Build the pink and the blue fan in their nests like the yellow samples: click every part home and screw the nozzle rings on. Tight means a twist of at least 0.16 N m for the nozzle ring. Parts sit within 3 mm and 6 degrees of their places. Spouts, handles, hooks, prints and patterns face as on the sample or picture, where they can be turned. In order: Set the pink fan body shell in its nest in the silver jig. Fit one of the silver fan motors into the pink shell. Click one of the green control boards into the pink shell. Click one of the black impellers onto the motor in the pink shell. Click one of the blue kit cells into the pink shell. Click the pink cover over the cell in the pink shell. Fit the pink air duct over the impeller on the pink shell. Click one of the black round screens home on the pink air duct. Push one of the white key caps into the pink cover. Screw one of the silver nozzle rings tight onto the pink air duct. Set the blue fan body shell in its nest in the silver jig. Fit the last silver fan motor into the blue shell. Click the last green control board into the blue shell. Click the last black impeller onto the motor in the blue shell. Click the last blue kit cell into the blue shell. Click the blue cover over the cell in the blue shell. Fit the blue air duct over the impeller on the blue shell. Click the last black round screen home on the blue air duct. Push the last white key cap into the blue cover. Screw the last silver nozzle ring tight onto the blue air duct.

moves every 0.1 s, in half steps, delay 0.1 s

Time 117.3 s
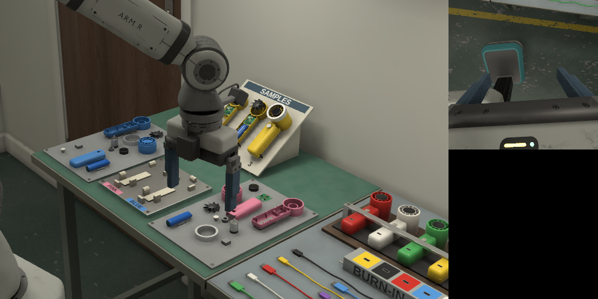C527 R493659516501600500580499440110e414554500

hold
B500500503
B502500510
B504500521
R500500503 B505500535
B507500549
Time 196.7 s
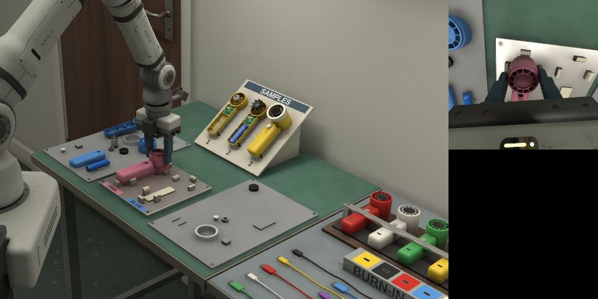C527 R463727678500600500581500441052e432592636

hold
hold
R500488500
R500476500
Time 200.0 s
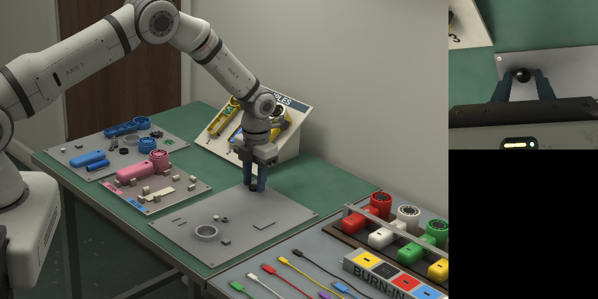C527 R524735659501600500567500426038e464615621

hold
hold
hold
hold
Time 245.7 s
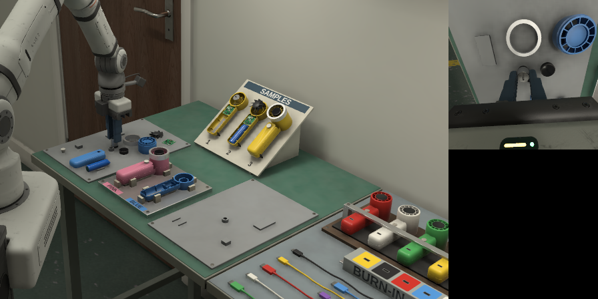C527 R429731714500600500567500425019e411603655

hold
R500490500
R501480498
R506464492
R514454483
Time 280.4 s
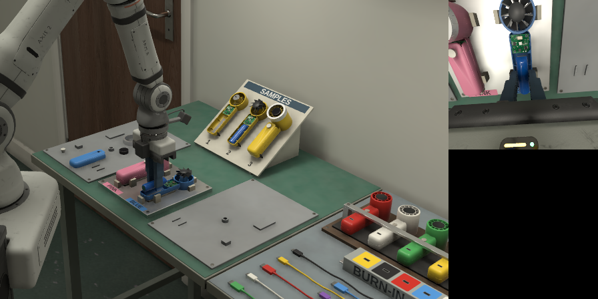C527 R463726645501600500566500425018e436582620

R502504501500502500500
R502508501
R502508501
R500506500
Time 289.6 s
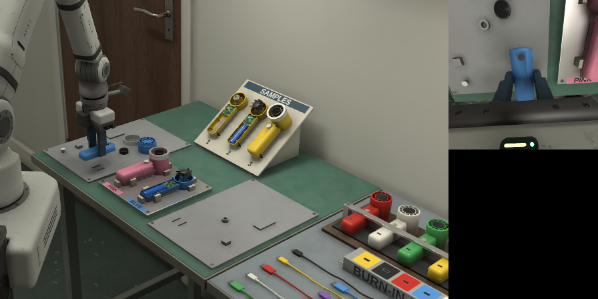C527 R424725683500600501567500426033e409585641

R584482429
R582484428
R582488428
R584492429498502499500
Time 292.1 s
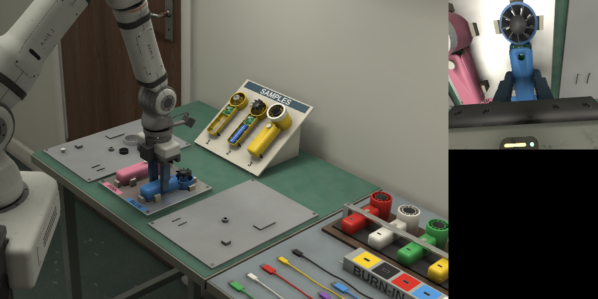C527 R465729647501600500567500425033e439585623

R500508500
R500502500
R500500500
R500500500500500500510
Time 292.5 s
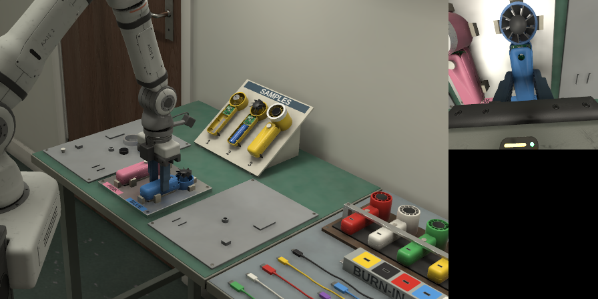C527 R465729647501600500567500425033e439585622

hold
hold
hold
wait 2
R500478500
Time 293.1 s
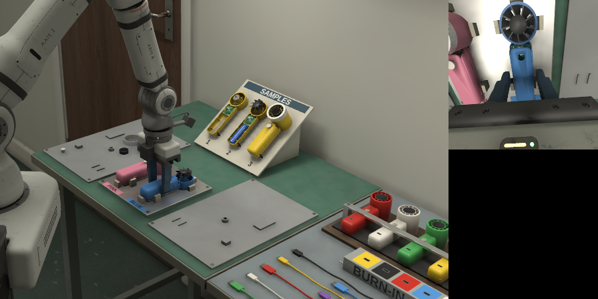C527 R465729647501600500567500425043e439585622

R499458502
R496450517500504500500
R491456538500508500520
R486466566500516500500
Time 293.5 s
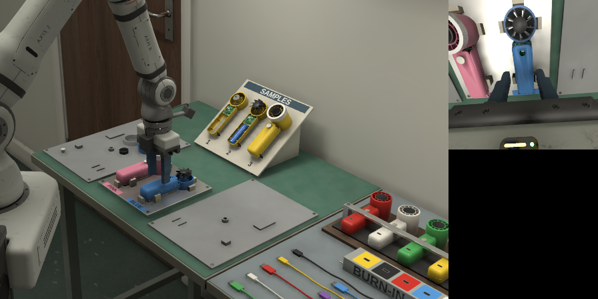C527 R465722648501600500566500425043e435581620

R481474587500522500500
R477482599500524500500
R478490602500524500500
R478496602502524501500
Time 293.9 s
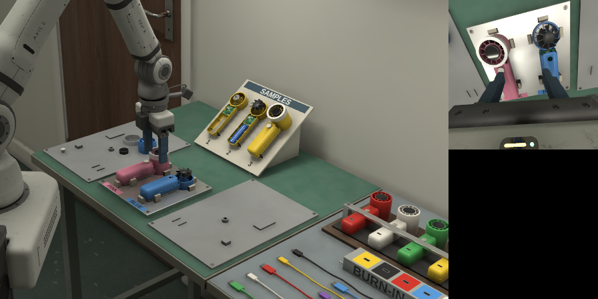C527 R461716665501600500554499416063e428580625

R478502602502526501500
R478506602502526501500
R478512602500524500500
R479518597500522500500
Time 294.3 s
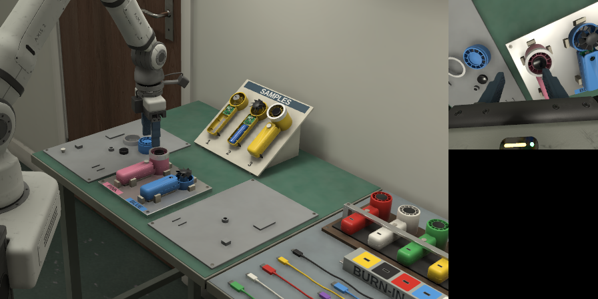C527 R457716687501600500538500407063e425587636

R480526591502522501500
R485530570502518501500
R491532548502512501500
R496526524
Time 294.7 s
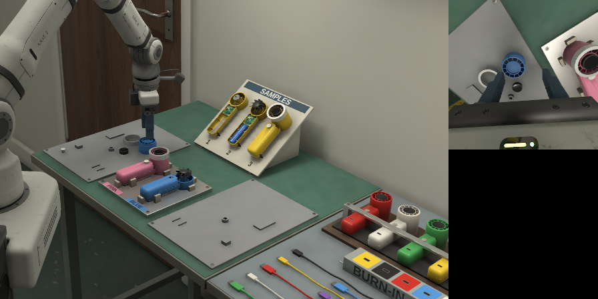C527 R453721706500600500523500403063e423598647

R499518509501502498500
hold
R500502500
hold
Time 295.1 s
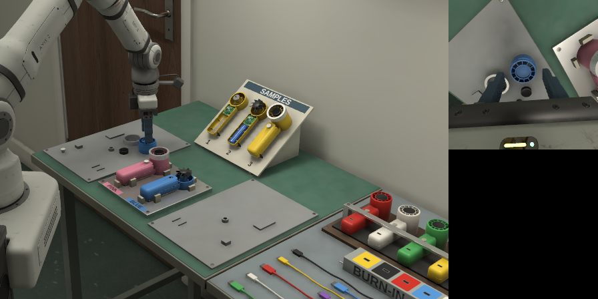C527 R452725709501600500520500402063e423602649

hold
R498510499
R498522499
R500534500
R502538501
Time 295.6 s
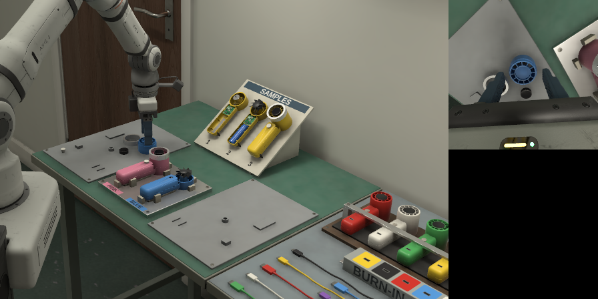C527 R452728709501600500520500402063e423603650

R501528498
R501512498
hold
hold
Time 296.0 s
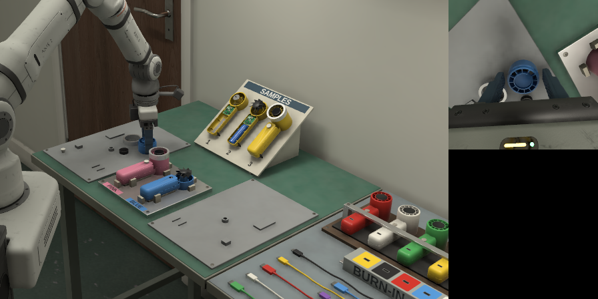C527 R452733709501600500520500402063e424607652

R500500500500500500483
hold
hold
hold
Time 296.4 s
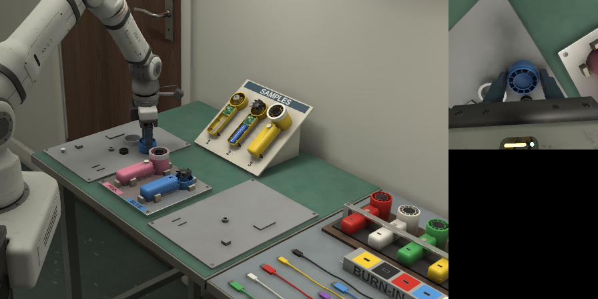C527 R452733709501600500520500402050e424607652

hold
hold
R500500500500500500494
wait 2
R498478499
R500456497
R508438486500496500500
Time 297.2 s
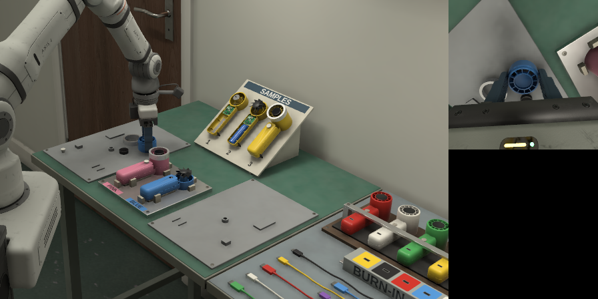C527 R452731709501600500520500402049e424606652

R516434470499490502500
R533438445499480502500
R544448423500472500500
R551460409500468500500
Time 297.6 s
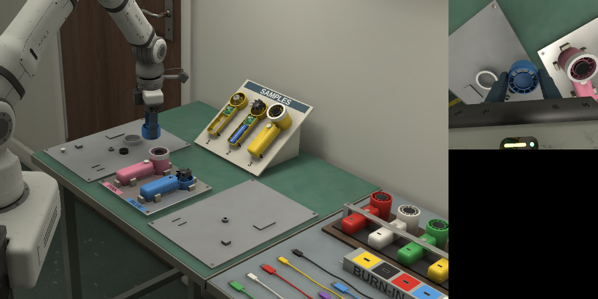C527 R457718700500600500531500405049e424595644

R553472403500466500500
R554486401500464500500
R554494401498464499500
R556504402498464499500
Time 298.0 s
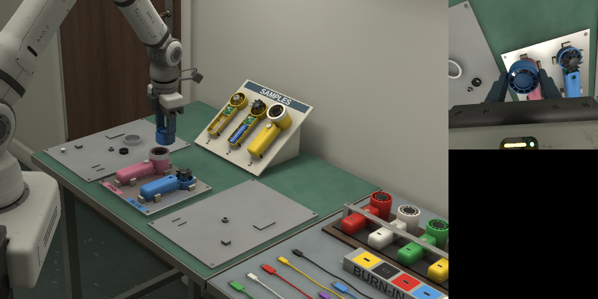C527 R468713680500600501554501416049e429586632

R552514407498466499500
R543526425498472499500
R531532446498480499500
R515530471500490500500
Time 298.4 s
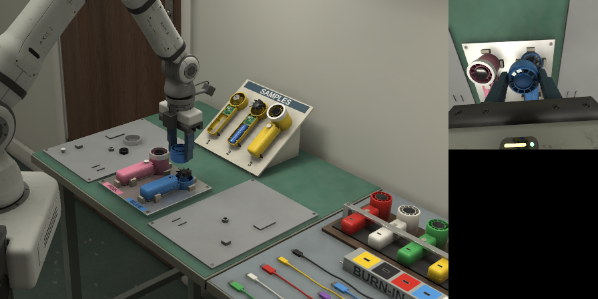C527 R478716662501600500571500430049e436584623

R506520487500496500500
R501510498
R500504500
hold
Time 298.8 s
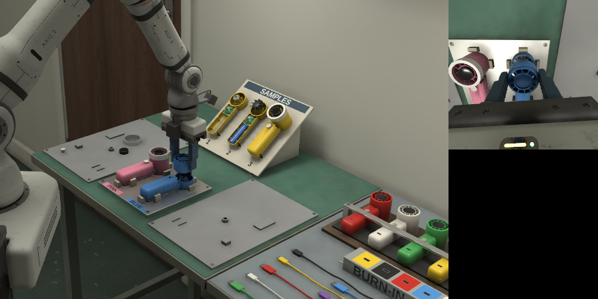C527 R480720660501600500573500432049e440586623

hold
R500504500
R500512500
R500522500
R500526500
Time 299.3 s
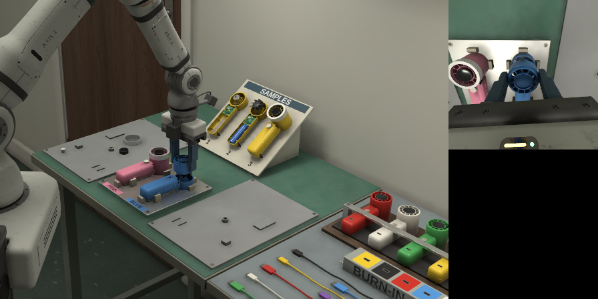C527 R480722659501600500573500432049e440587623

R500524500
R500516500500500500510
R500506500
hold
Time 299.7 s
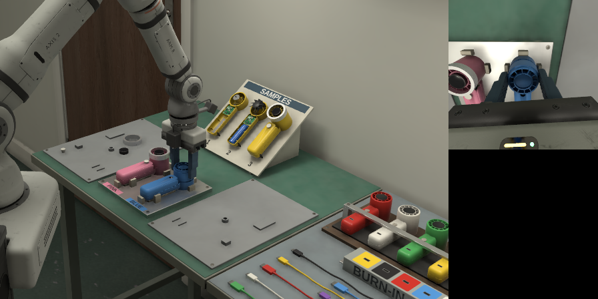C527 R480726660501600500573500432049e442590625

hold
hold
hold
R500480500
R499458502
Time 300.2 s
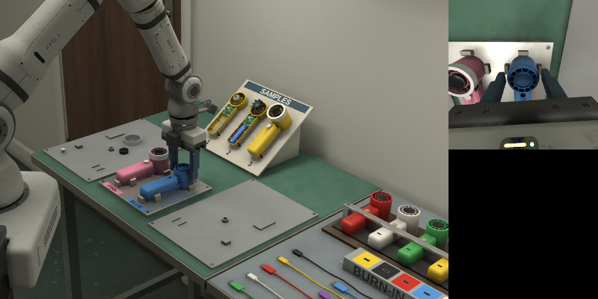C527 R480727660501600500573500432059e442590625

R493440507500502500500
R480438518500504500478
R461448541500506500500
R443464560500510500500
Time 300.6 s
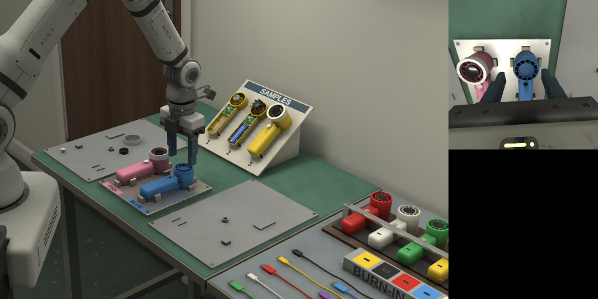C527 R478716661501600500572500431057e437583622

R431486574500512500500
R426504578500514500500
R426518578499514502500
R426526578500512503500
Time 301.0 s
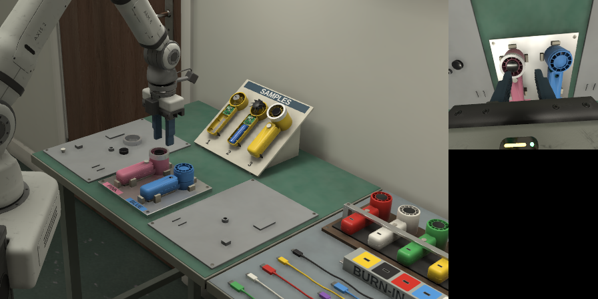C527 R466711674501600500567499426037e428582628

R427534576502512501500
R429540575502512501500
R431544571500512500500
R437548566500512500500
